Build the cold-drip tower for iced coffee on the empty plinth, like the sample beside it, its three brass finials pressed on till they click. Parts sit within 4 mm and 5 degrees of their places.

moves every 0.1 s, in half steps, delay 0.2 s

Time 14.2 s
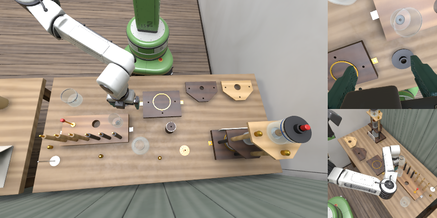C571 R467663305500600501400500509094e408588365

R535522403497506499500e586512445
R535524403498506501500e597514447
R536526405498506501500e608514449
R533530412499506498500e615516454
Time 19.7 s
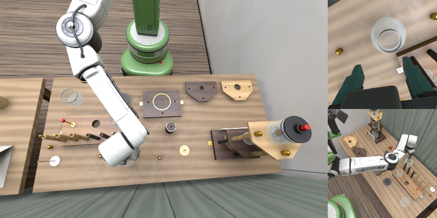C571 R472669255500600500402500520068e443591335

hold
B505501500
B513502500
B520503500
B522503500
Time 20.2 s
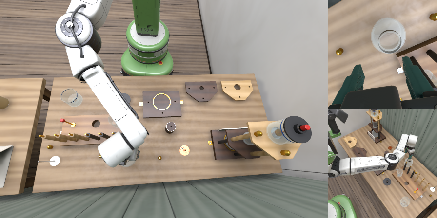C571 R472669254500600499402500520068e443591334

B518502500
B511501500
hold
hold
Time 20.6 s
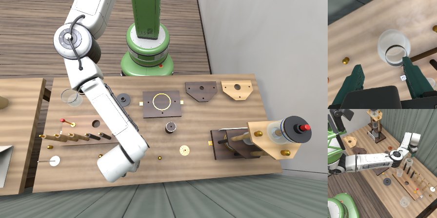C571 R472669245500600500402500520068e444591325

hold
hold
R485516510
R471530518
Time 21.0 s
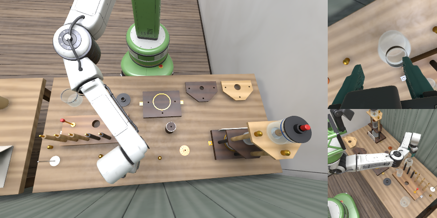C571 R472669245500600500402500520068e444591324

R465538523
R469534522
R481522515
hold
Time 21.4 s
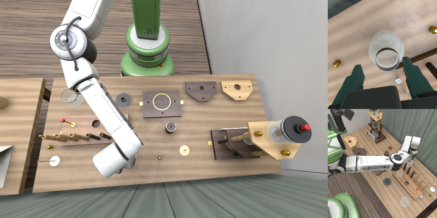C571 R467675249500600500402500520068e439594327

hold
hold
hold
R500516500
R502530499500500500475
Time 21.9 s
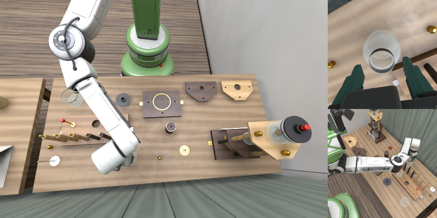C571 R465677250500600500402500520068e437596328

R503536501
R502530499500500500500
R500518500
R500506500
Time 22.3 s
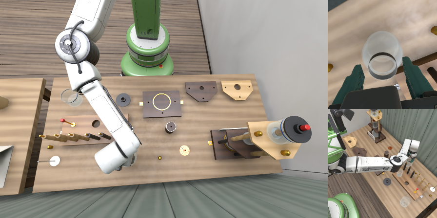C571 R465683250500600500402500520067e440598328

hold
hold
hold
R501476502e487482499
R504452507500498500500e474470500
